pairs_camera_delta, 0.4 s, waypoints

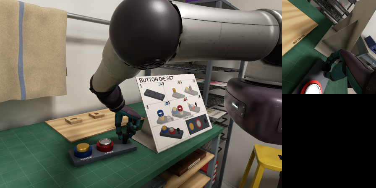R -59 153 725, -7 97 23, 74 -10 67, 25, tips 15 26 125, 25 66 126, 6 66 127, -10 40 66, -21 39 60. Base. Camera 369, 7 -97 -22

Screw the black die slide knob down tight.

position x=-1 y=+1 z=-1 rotation rx=-0.1 ry=+0.0 rz=+0.1 grip=-17 thumb thumb_x=+4 thumb_y=+33 thumb_z=-14 index index_x=-3 index_y=-17 index_z=-7 middle middle_x=-1 middle_y=-16 middle_z=-9 ring ring_x=+0 ring_y=+0 ring_z=-5 little little_x=+1 little_y=+1 little_z=-5 | base forward=+0 left=+0 turn_left=+0.0
